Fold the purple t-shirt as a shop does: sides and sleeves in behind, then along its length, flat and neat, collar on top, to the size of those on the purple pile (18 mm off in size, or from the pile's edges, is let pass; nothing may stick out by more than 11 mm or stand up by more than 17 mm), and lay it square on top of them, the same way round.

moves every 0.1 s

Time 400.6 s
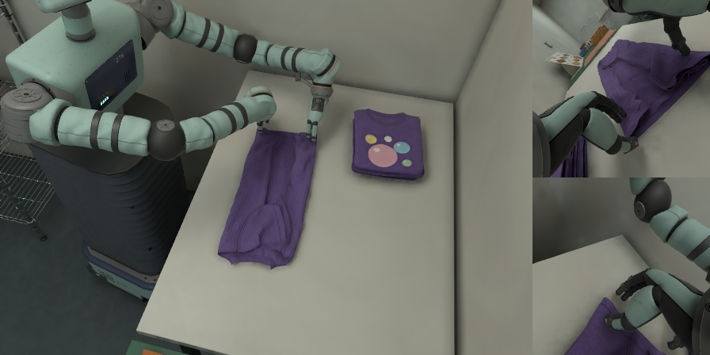C551 R499747498500600500518500598035t512515604i518563605m503564605e444687427 L536747490500600501518499598036t512485604i518436605m503436605e484717553

R498505500 L499505499
R498503500500500500500 L499504499
R498502500 L498502500
L498500500
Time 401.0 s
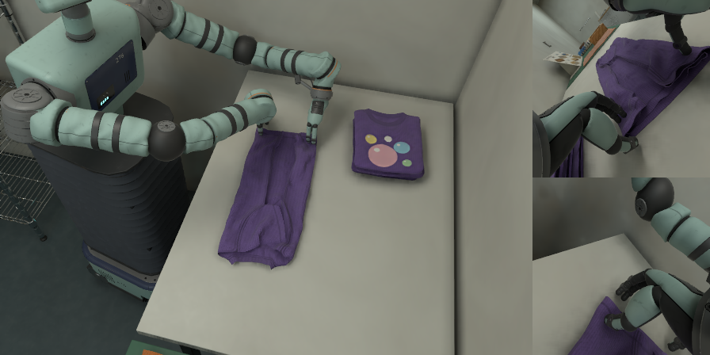C551 R499749498500600500518500598035t512515604i518563605m503564605e443689428 L536749490500600501518499598036t512485604i518436605m503436605e483718552

hold
hold
R498500499 L499501500
R498503499 L499504500
L498505499
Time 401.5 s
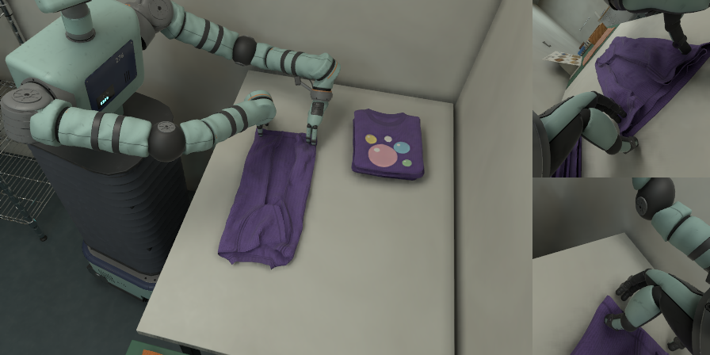C551 R499750498500600500518500598035t512515604i518563605m503564605e443689428 L536750490500600501518499598035t512485604i518437605m503436605e483718552

L498504500
L499504500
R499500500 L499503500
Rt501499500
